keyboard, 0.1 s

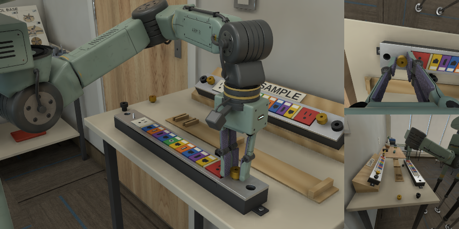R 117 375 592, 0 100 0, -70 0 72, 23. Base. Camera 438, -1 40 92, 100 2 0

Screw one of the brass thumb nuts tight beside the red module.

> r1 e2 x10
